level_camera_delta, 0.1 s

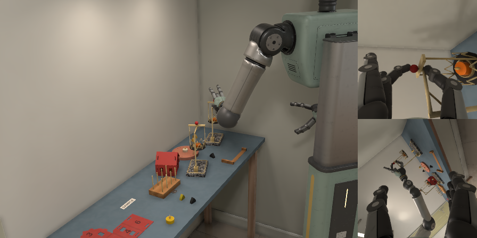R 565 649 1657, -86 34 37, 4 79 -62, 126, tips 0 -75 145, 23 74 147, 0 74 147, -23 74 147. L 178 630 1932, -22 13 97, 3 99 -13, 27, tips 0 23 144, 23 -89 140, 0 -21 146, -23 -77 145. Base. Camera 871, -2 35 94, 100 5 0

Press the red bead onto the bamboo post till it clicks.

R500500500500500500500r500500500 L500500503500500500485t500472487i500500500m500542476r500500500 B500500500
